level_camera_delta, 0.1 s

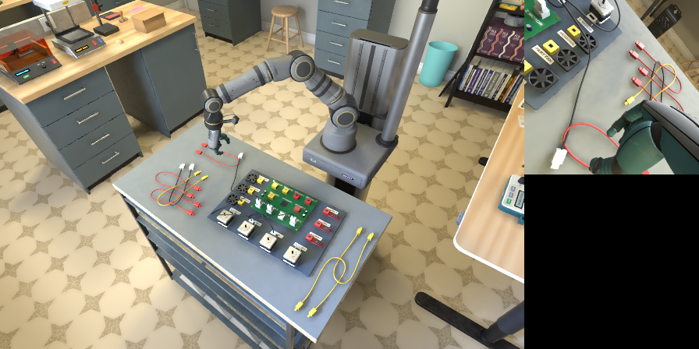R -184 804 896, 33 83 45, -56 55 -62, 21, tips 13 16 104, 13 62 105, 5 37 62. Base. Camera 1758, -4 73 68, 100 5 0

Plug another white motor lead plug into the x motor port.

R504502498513516506501t500500500i500500500m500500500
